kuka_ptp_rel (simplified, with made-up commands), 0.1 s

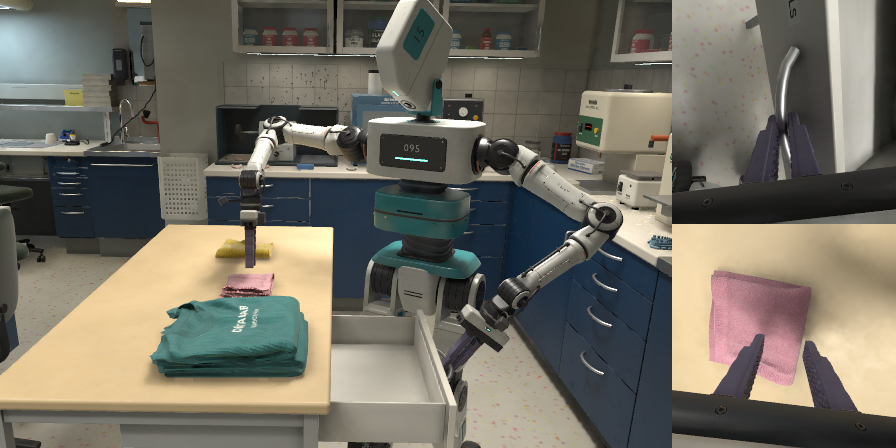R joints 44 98 -69 117 -94 53 79, 344 -438 867, 18 11 -98, -83 -52 -21, 50. L joints 19 64 -63 104 74 -27 56, 381 220 716, 30 -51 -81, 40 -70 59, 12. Torso joints 400. Base. Camera 1636 597 1442, -84 -48 -26, -50 87 2

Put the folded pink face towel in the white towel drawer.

R: PTP_REL {A1 -0.83, A2 -0.87, A3 -0.72, A4 -0.76, A5 -1.03, A6 -1.27, A7 0.28}
L: GRIP(0.3)
